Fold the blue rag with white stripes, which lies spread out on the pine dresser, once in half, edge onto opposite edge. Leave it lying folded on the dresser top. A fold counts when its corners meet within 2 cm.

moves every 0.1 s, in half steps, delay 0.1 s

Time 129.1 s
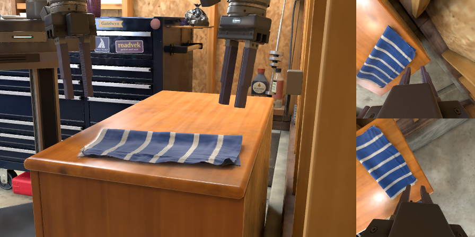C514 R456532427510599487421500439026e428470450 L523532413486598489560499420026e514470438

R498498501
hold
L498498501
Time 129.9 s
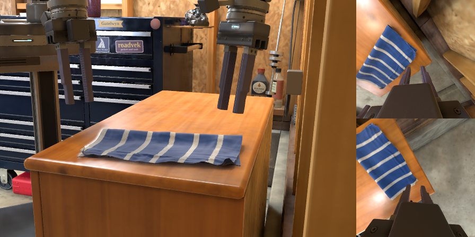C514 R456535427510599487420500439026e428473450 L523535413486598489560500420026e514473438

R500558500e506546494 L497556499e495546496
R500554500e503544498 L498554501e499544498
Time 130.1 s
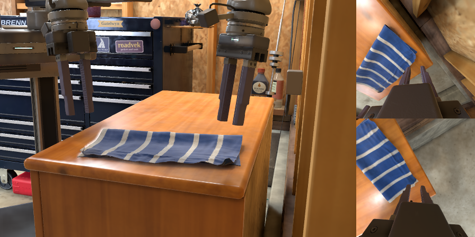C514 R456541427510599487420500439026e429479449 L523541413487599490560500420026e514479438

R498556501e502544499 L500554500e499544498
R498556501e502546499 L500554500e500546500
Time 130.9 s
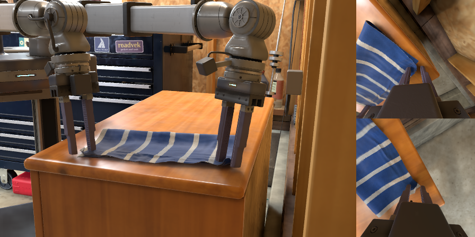C514 R456558427511599487420500439026e428496449 L523558413486598489560500420026e514496438

R498498501
hold
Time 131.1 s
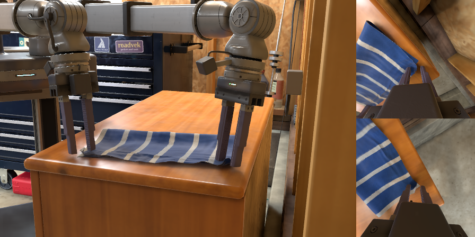C514 R456558427510599487420500439026e428496449 L523558413486598489560500420026e514496438

R498498501500500500474 L500498500500500500474
R501498502 L498498501
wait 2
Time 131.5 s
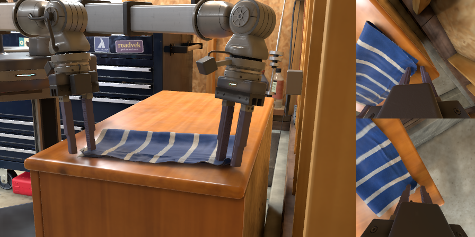C514 R456558427510599487420500439025e429496449 L523558413486598489560500420023e514496438

hold
hold
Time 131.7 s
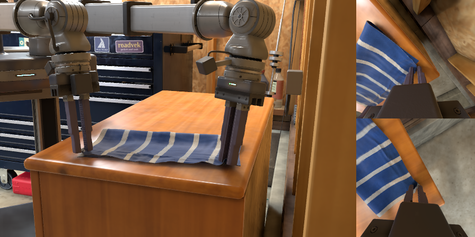C514 R456558427510599487420500439007e429496450 L523558413486598489560500420005e514496438

hold
hold
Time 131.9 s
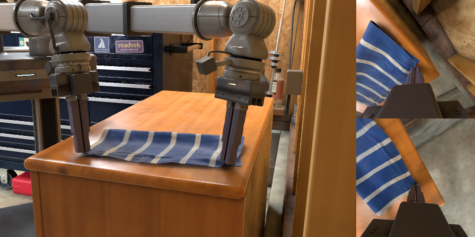C514 R456558427510599487420500439002e429496449 L523558413486598489560500420002e514496438

hold
L498498501
R501498502 L497498502
L497498502
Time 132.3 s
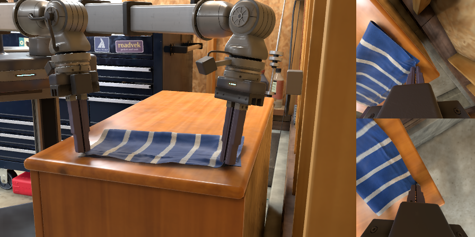C514 R456558427510599487420500439002e429496449 L523558413486598489560500420002e514496438

hold
R498498501 L498498501
hold
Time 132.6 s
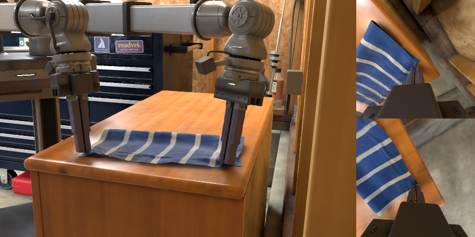C514 R456558428510599487420500439002e429496450 L523558414486598489560500420002e514496438

hold
L498498501498500501500
R500496500495500496500 L498494501492498503500
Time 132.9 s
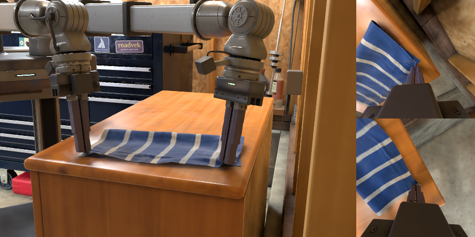C514 R456558428510599487420500439002e429496450 L522558414486598489560500420002e514496439

R499492503489500490500 L498490501482498505500
R498488504483500487500 L499486503472498501500
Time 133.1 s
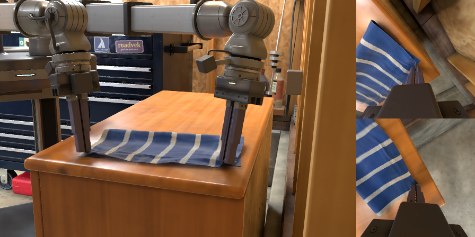C514 R457557428512598485420500439002e428496450 L522557414485598485561497421002e514496440

R499484503480500484500 L500482504468498499500
R500480504480500484500 L502478506467496493500
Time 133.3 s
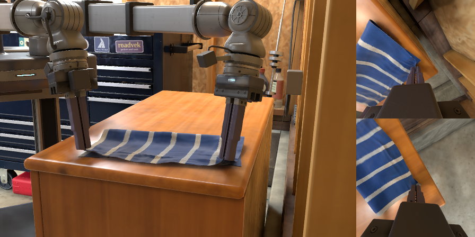C514 R456556428517596478420500439002e425496454 L523556414485596475562489422002e514496446

R500480507480500484500 L500476507466496488500
R499476510479500485500 L500474512469496484500
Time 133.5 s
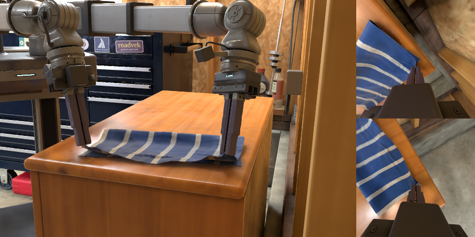C514 R457554429522593471421501439002e422496458 L523554415488592463562478425002e513496453

R500474512479500485500 L504472517470494483500
R504470521478500483500 L506466525470494486500
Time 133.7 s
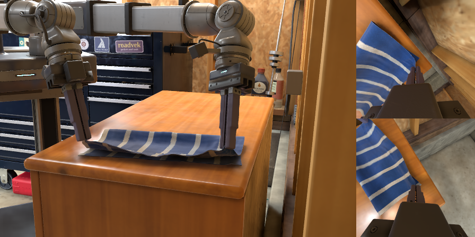C514 R457552430527589464421500439002e419496463 L523551416494588453562467429002e509496460

R505466530477500482500 L509464537471496488500
R505468542480500484500 L513466551474498493500
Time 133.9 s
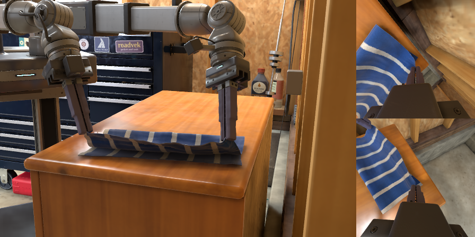C514 R457549432533584457420500439002e416496469 L524548419499583444561456434002e506496468

R508474550485500488500 L515472561482500497500
R510484553 L516484566
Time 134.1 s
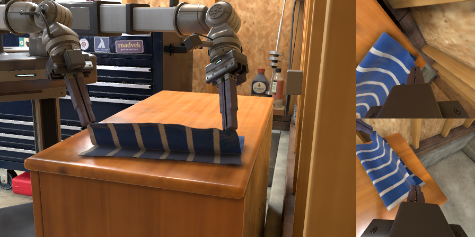C514 R458546437537579452420500439002e412496476 L526545425501577437561449439002e505496477

R509494551 L516494566497500499500
R506498543 L513498554
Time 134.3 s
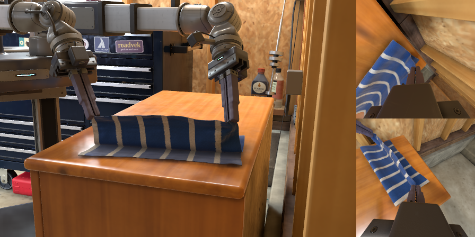C514 R459544443538578450420500439002e412496482 L527543432500576435560448440002e506496485

R503500531 L509498537500500500500
R500498514 L505498518
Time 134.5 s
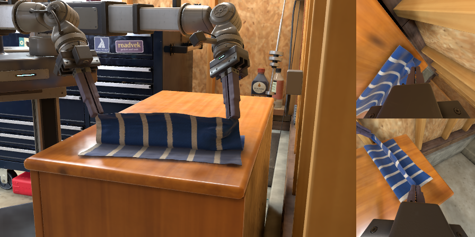C514 R460545447538578450420500439002e412496486 L529543437501576435560448440002e507496491

hold
hold
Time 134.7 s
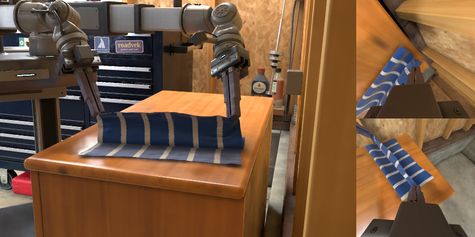C514 R460545448538578450421500439002e412496487 L529543439500576435560448440002e507496493

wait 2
R498498485 L499498484500500500500
R494498468498502501500 L497498466
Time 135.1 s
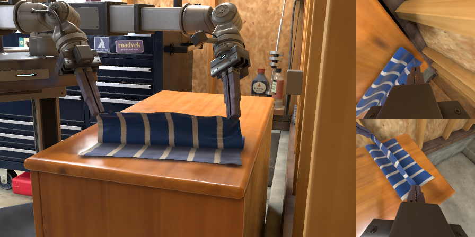C514 R460545448538578450421500439002e412496487 L529544439500576435560448440002e507496493

R492500446 L496498446501502502500
R489502434501500502500 L493500433502502503500
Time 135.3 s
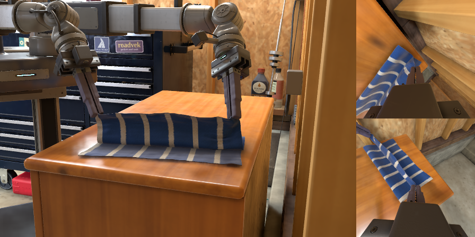C514 R460545445538578450420500440002e412496485 L529544436500576435560448439002e508496490

R489512431509500506500 L494510431510504508500
R490522435516502511500 L495522437519506512500
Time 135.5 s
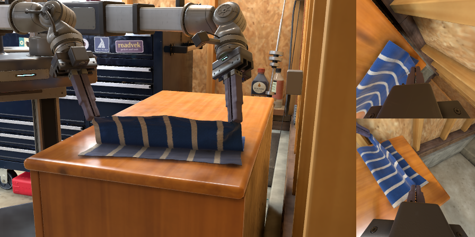C514 R459545438538578450420500440002e412496479 L528544429498576435561450438002e509496483

R491530449521502515500 L497530450526506514500
R492532465523502518500 L498532463532506513500
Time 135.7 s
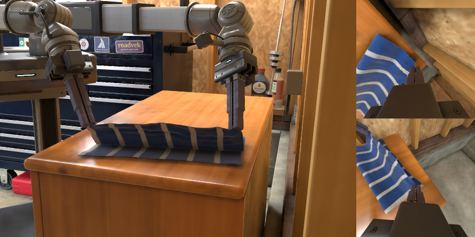C514 R458547431535582454420500440002e414496471 L528546422493580441561456434002e512496474

R493532478525500520500 L499532477536504508500
R496530486527500521500 L499532484538504504500
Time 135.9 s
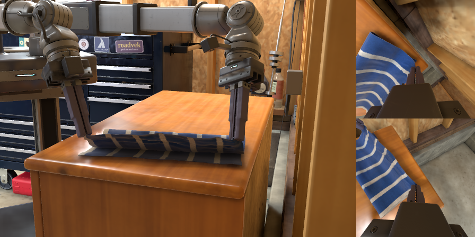C514 R457551427529587461420500440002e417496464 L527550418488586450562467428002e515496465

R496524490527500521500 L500526493535502499500
R497518495523500518500 L501520497530502495500
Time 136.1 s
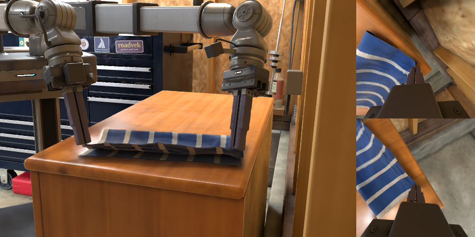C514 R457554425523593470420501440002e422496457 L527553416485591462561478424002e517496456

R496512498519500514500 L500512500522500493500
R497506499513502509500 L500506500516500495500
